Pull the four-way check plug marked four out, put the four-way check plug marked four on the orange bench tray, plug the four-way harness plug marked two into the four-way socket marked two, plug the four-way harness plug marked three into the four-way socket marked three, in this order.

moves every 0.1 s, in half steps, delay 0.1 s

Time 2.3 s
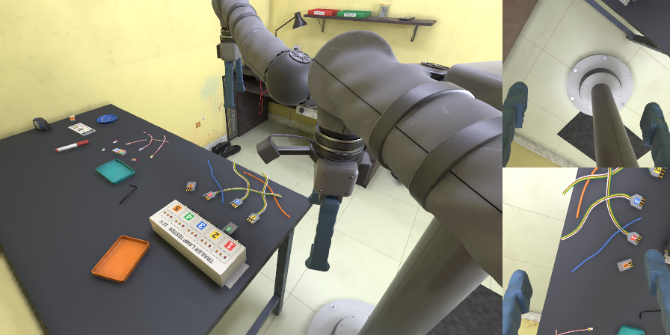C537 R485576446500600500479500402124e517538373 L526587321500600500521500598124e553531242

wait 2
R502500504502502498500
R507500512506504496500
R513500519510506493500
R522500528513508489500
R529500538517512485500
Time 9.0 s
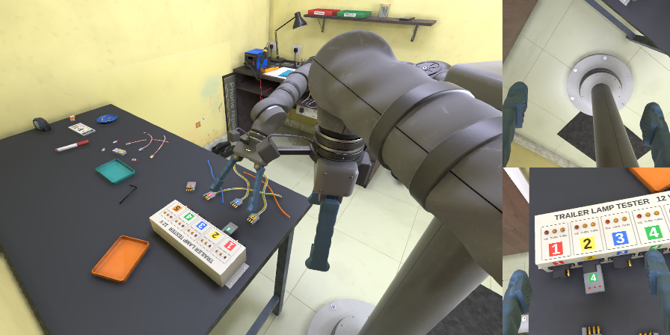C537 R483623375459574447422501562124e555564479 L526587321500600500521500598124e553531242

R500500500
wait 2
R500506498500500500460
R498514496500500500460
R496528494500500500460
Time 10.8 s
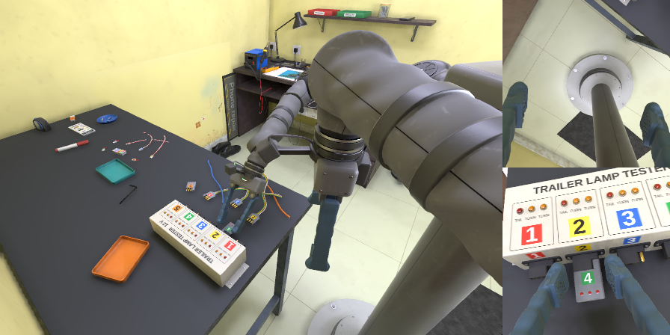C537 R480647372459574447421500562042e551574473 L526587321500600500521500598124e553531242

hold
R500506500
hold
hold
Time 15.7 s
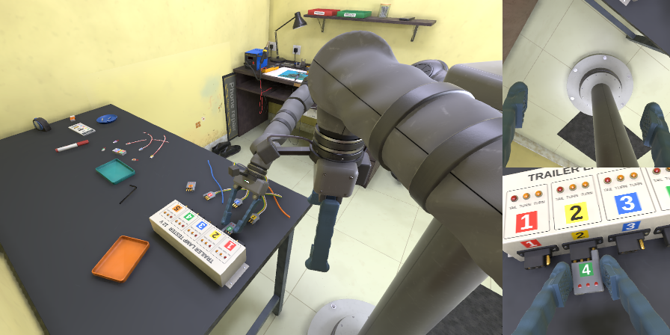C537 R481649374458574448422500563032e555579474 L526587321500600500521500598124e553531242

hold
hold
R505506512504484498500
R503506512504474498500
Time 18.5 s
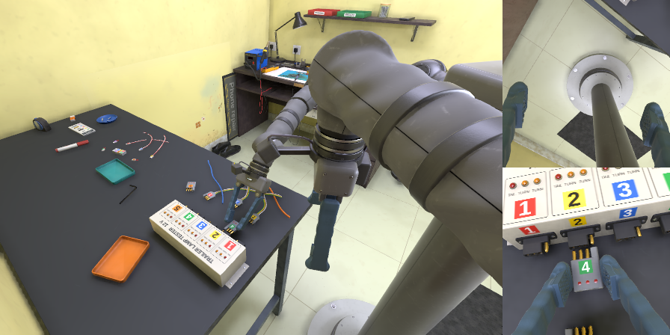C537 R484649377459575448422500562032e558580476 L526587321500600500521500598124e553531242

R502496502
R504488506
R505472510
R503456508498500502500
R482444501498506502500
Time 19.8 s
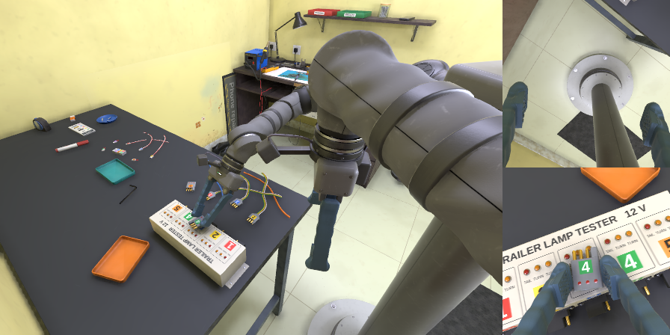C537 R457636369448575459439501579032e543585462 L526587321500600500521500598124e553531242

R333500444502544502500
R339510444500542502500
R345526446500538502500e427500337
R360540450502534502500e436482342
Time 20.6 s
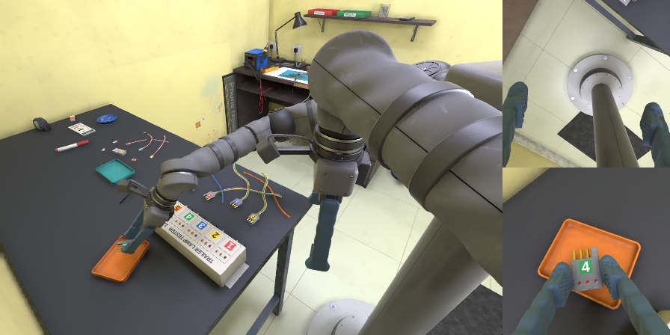C537 R412642354436575482473501596032e519586417 L526587321500600500521500598124e553531242

hold
hold
hold
R498500502
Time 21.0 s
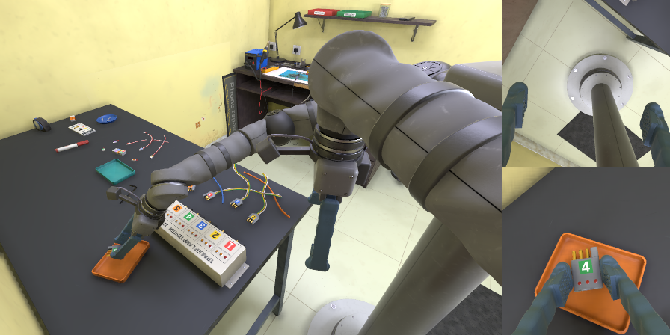C537 R407645352435574485477500597032e517583409 L526587321500600500521500598124e553531242

hold
R498502502
R498510500
R500520500
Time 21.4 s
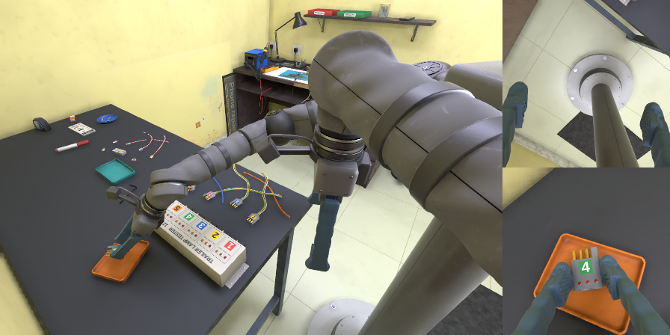C537 R407645353435574485477500597032e517583409 L526587321500600500521500598124e553531242

R500534500498500500500
R500544500
R498540500
R498532500
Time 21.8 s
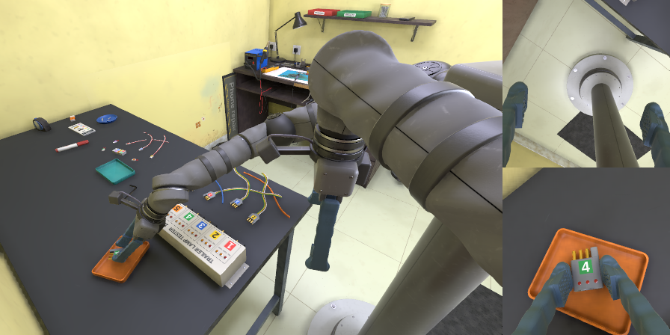C537 R406650353435574484477500597032e518585408 L526587321500600500521500598124e553531242

R500520500
R500510502500500500512
hold
hold
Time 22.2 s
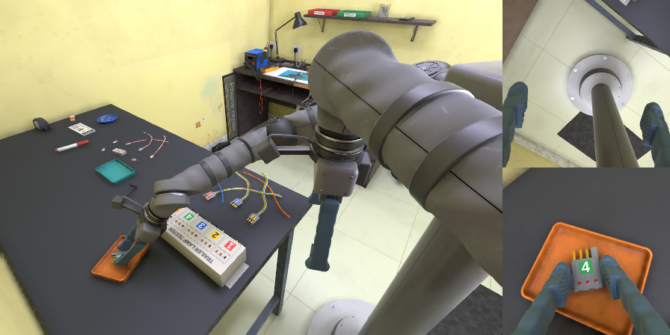C537 R406653353435574484477500597032e518587406 L526587321500600500521500598124e553531242

hold
hold
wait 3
R500494500
R500484500
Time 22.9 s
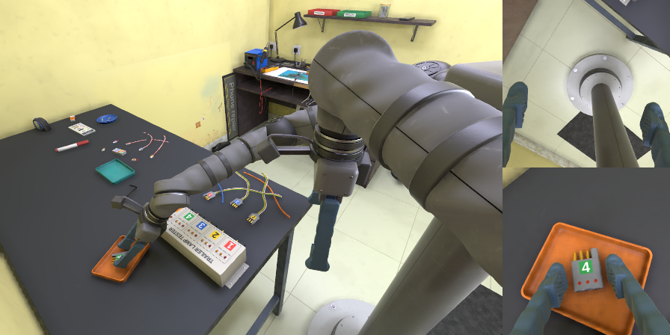C537 R406653353435574484477500597044e518587406 L526587321500600500521500598124e553531242

R500466500
R502452500
R508438503502498498500
R523434508504496496503
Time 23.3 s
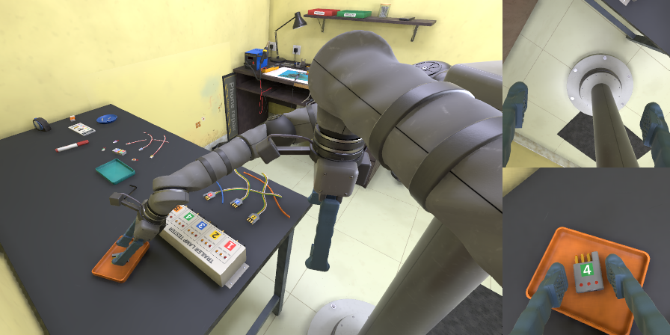C537 R406649353435574484477500597044e518585408 L526587321500600500521500598124e553531242

R546438519507490489500
R577452530511486483500
R608470544514478477500
R634482554516474471500
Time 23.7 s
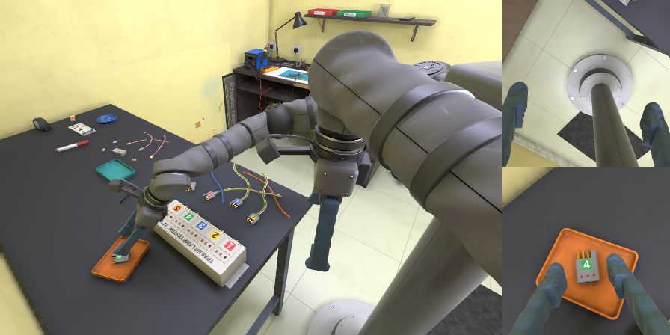C537 R412639355438577484473498596047e517580417 L526587321500600500521500598124e553531242

R651494563520470466500
R659496564519468464500
R663498564521468464500
R665498566521468464500
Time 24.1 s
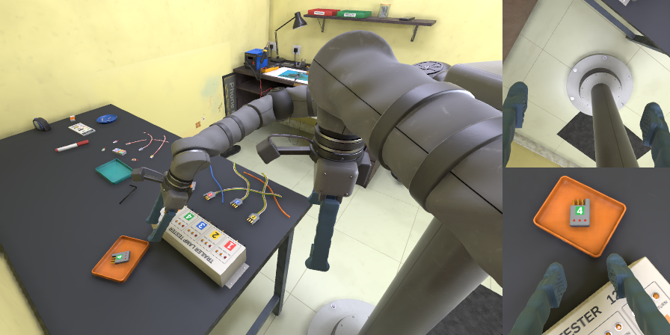C537 R432637363452586484460494591047e521575434 L526587321500600500521500598124e553531242

R665496566521468462500
R666498568521468462500
R663500566519468462500
R663508566519468464500
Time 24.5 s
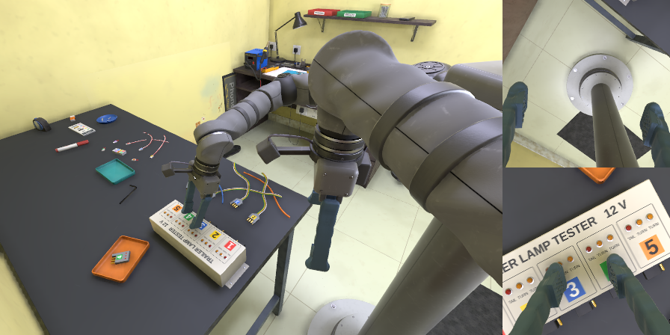C537 R457636373470594487444493583047e526568448 L526587321500600500521500598124e553531242

R659518566520470466500
R655530564518472469500
R643538559516476473500
R628540552514480475500
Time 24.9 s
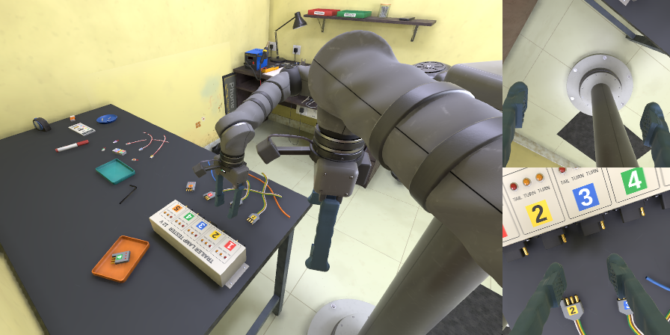C537 R481638383487599494431496572047e532565458 L526587321500600500521500598124e553531242

R601534540511486481500
R573526531507490485500
R544516519
hold
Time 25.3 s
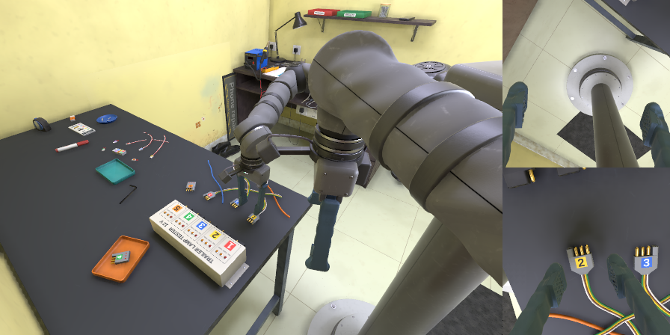C537 R498643390497600499425499566047e537565464 L526587321500600500521500598124e553531242

hold
hold
hold
hold
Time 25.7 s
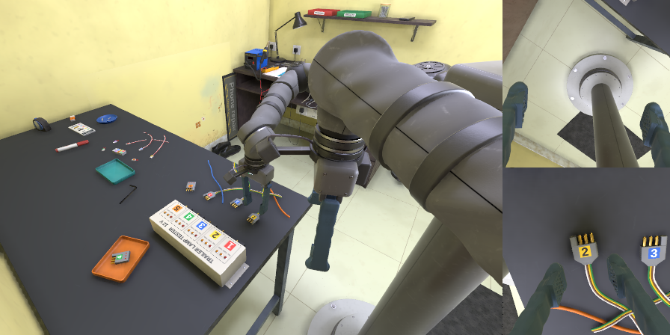C537 R501645391500600500424500565047e538565465 L526587321500600500521500598124e553531242

R500514498502498500500
R500530498
R500552498
R500564498500498500500
R502560500
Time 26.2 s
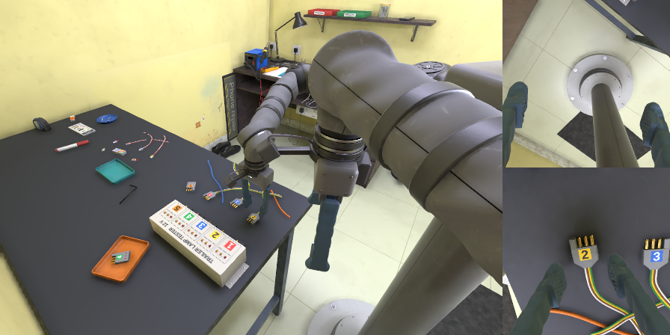C537 R501648391500600500423500564047e538566464 L526587321500600500521500598124e553531242

R500546500
hold
R500512500
hold
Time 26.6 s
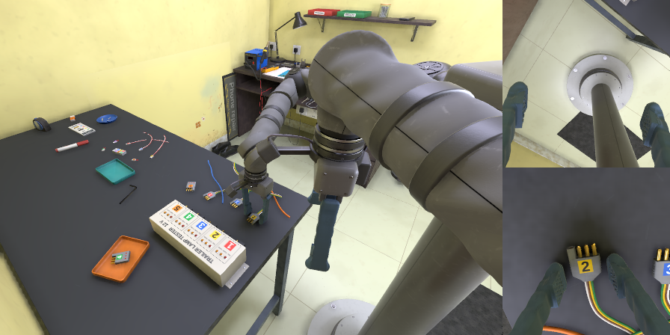C537 R501656391500600500423500564047e537570463 L526587321500600500521500598124e553531242

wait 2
R500502500
R500504500500500500460
R500504500500500500460
R500504500500500500460
hold
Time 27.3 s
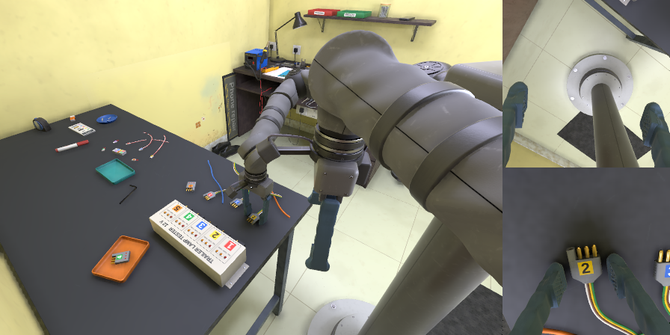C537 R501656391500600500423500564047e538570463 L526587321500600500521500598124e553531242

hold
R500502500500500500468
L500500498
R500500500 L503500488
R500496500 L506500475
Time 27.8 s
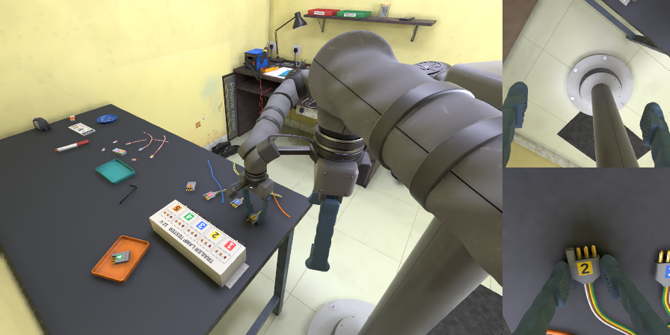C537 R501656391500600500423500564032e538570463 L526587321500600500521500598124e553531242

R500484500 L511500457
R500470498 L514500445
R503452484 L514500443
R505442465 L512500449
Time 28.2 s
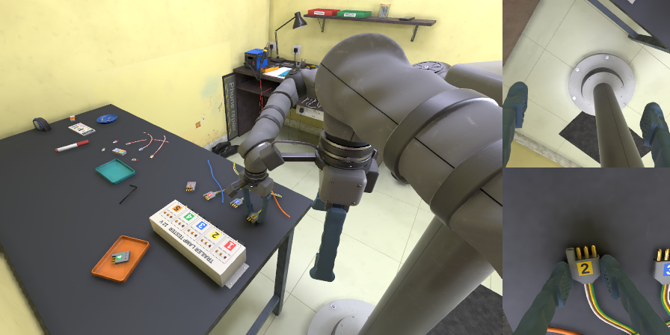C537 R501655391500600500423500564032e538569463 L527587316500600500521500598124e555531237

R509446435 L508500467
R511462409 L505500482
R514494395
R514522397500502500500
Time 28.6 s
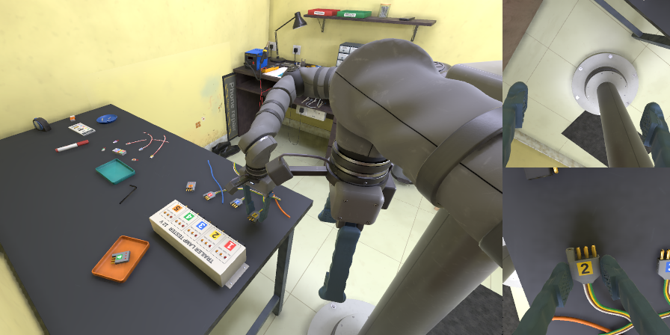C537 R502647383500600500423500564032e534567459 L529587309500600500521500598124e559531232

R512546417
R508556443
R504548468
R503536484
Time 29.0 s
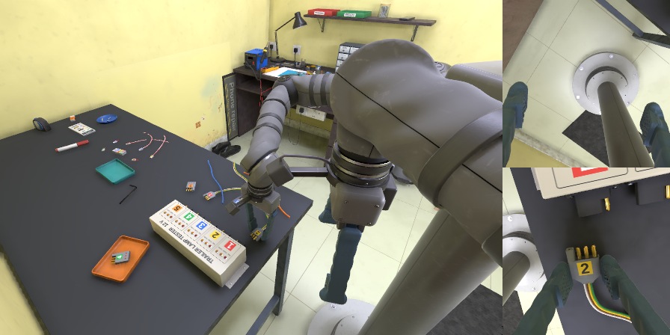C537 R504651369500600500423500564032e527572448 L529587309500600500521500598124e559531232

R500520494
hold
hold
hold
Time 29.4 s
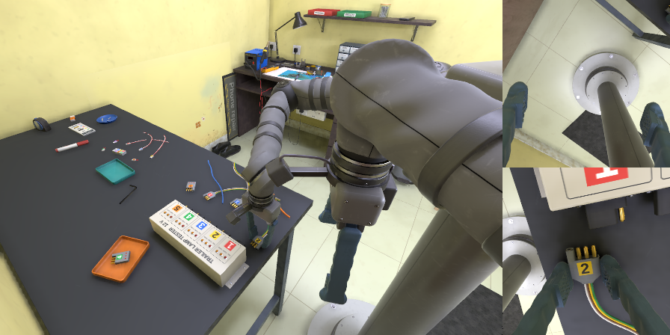C537 R504656367500600500423500564032e526575446 L529587309500600500521500598124e559531232

hold
R500500500500500500514
hold
hold
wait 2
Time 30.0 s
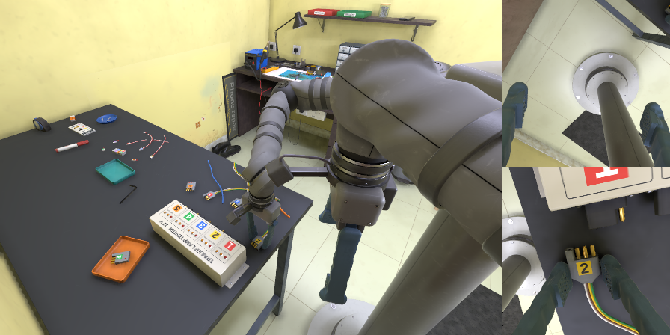C537 R504656367500600500423500564043e527575446 L529587309500600500521500598124e559531232

hold
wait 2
R500492500 L496504504500488500460
R500484500 L493508511500474500460
R500470500 L488518523500446500460
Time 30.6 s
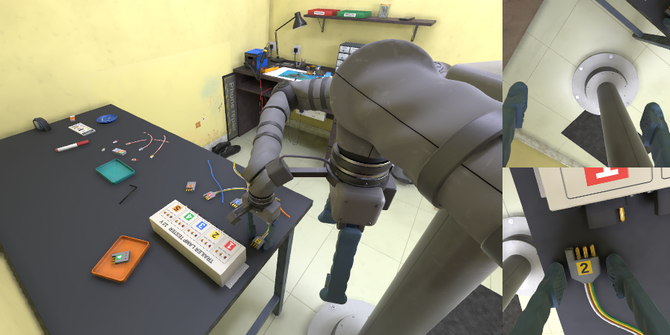C537 R504656367500600500423500564046e526575446 L529587309500600500518500598124e559531232

R500458502 L481526536500420500500e468538532
R499448510500504500500 L476536548500394500500
R494440523500508500500 L470544556500376500500
R488434549500516500500 L467548561500364500500
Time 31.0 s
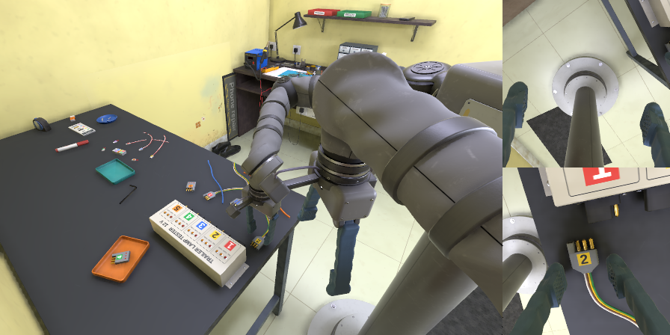C537 R504649368499600500424500565046e526572447 L526591315500600500477500597124e555536236

R482426574500524498500 L465548563500358502460e459568561
R476420604500536498500 L465548563500356502460e463572563
R469414623500542498500 L467550565500356502462e465576565
R468410635502548500500 L467550565500356502500e469574567
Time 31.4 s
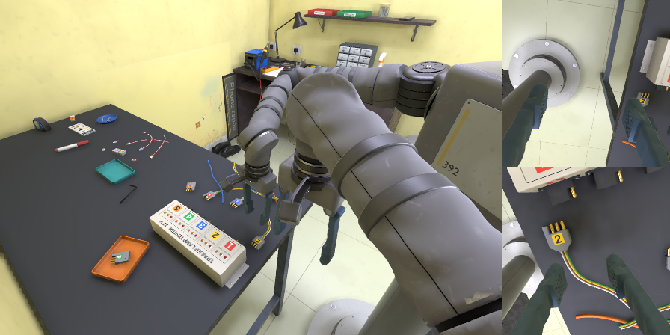C537 R501638379500600500433500574046e530566455 L520599324500600500417501556084e548545245

R467410641502548500500 L467550565500356502500e473572568
R465416645502548500500 L465548563500356500500e477572570
R465426647500548498500 L465550563500356500500e481556568
R467442643500544498500 L465550563500354500500e485544567
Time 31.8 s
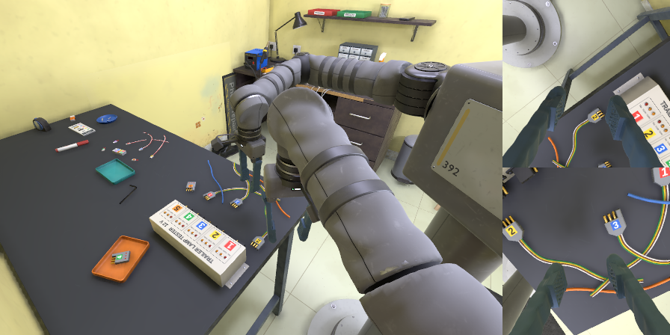C537 R496625401499600500454500589046e541559468 L515606334501600500401501484046e544556256

R470460633500540498500 L467554563500354502500e487538567
R476476608502530500500 L467562563500354502500e489538567
R482490580502522500500 L465572563500356502500e493536567
R490496547 L465584563500356502500e495540569
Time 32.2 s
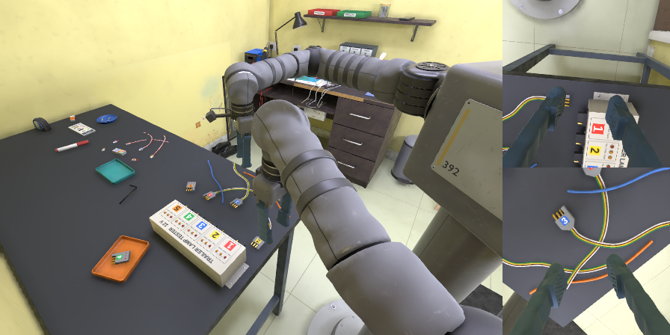C537 R491619420500600499473501596046e552555477 L510615343501600500440500420046e542563266

R494498525 L465594563500356502500e497540568
L467600565500354502500e501546572
L467602563500356502500e504544574
L469598561500364502500e506540574
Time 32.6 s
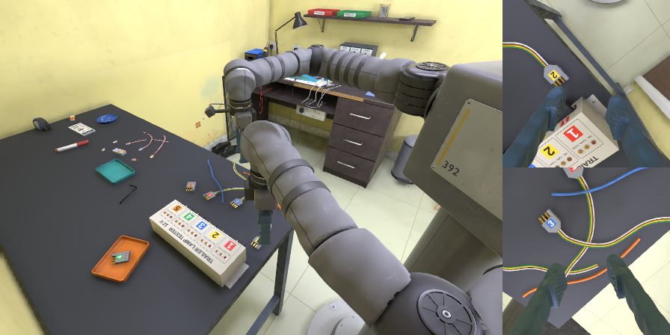C537 R490618424500600500476500597046e554555478 L505629353501600500512500401046e541569277

L472588552500378502500e507534568
L477570542500404502500e506522554
L484550529500432502500
L489530519500460502500
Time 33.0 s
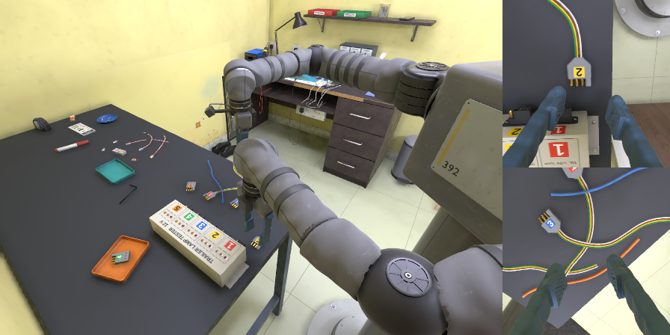C537 R490618424500600500476500597046e554555478 L501642361501600500567499426046e542574288

hold
hold
hold
hold
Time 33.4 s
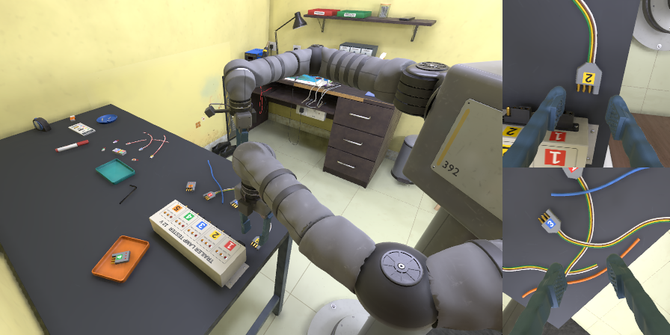C537 R490618424500600500476500597046e554555478 L500644363500600500576500435046e543575291

hold
L500514498500498500500
L500530498
L500552498500496500500
L500564498502496500500
L500560498
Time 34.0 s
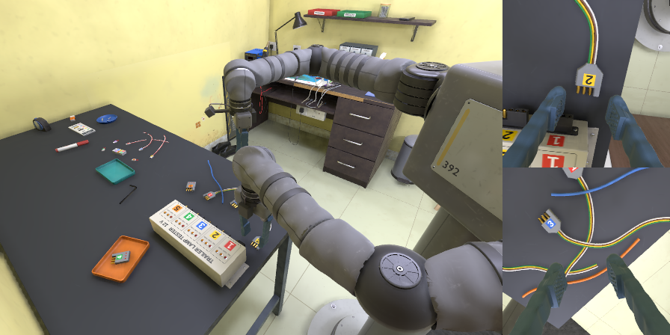C537 R490618424500600500476500597046e554555478 L500648362500600500577500436046e543577291

L500546498
L500528500
hold
hold
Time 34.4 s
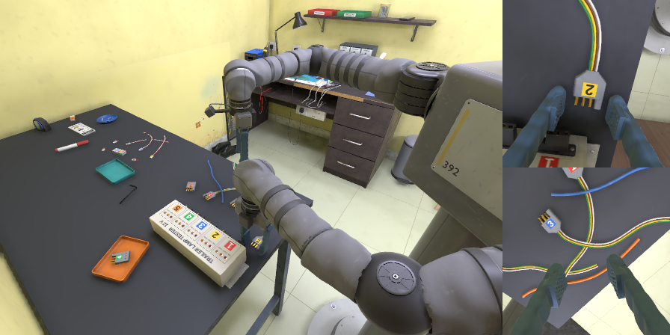C537 R490618424500600500476500597046e554555478 L500656362500600500578500437046e545582292

hold
hold
L500500500500500500460
L500500500500500500460
L500500500500500500460
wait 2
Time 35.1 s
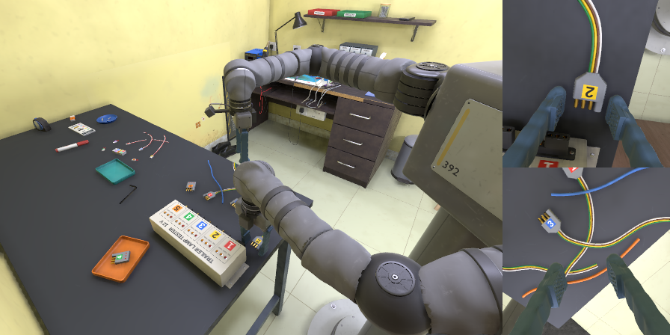C537 R490618424500600500476500597046e554555478 L500656362500600500578500437046e545582292

L500500500500500500467
hold
R502502494492500497500 L500492500
R503506488481498493500 L500484500
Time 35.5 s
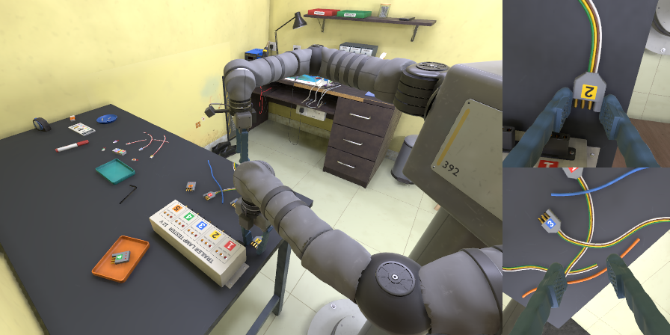C537 R490618424500600500476500597046e554555478 L500656362500600500578500437032e545582292

R506512475463496485500 L498468502504500506500
R509516461442492478500 L498458504513502511500
R512518449424490472500 L495450510526506522500
R512518441411490469500 L493450517541512533500e508522391
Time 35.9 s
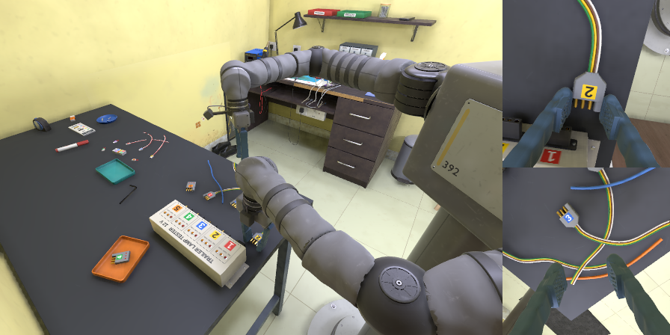C537 R491620420509598481475521594046e555556479 L500652363497600504577505437032e544581290

R509516437403490465500 L494452525555516544500e526552368
R509516437399490464500 L494454531566518553500
R509514437399490464500 L495454535575520559500
R509514439399490464500 L495454535579520562500
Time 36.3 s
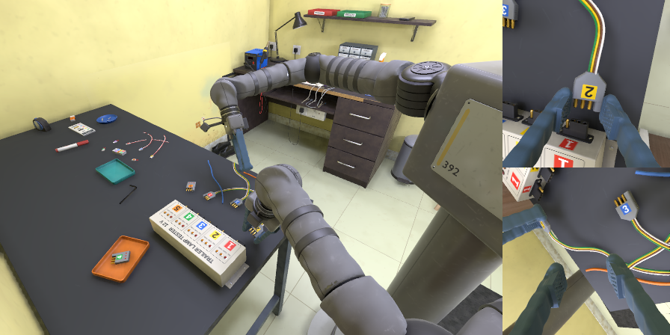C537 R493623411529574439478567571046e554561478 L498645366476592531567539437032e547587272

R509512439399490466500 L496452532579520564500
R511514439403490467500 L496452530579520564500
R515514437416492470500e446596418 L498450528579520566500
R521516432432494475500 L498452526579520564500
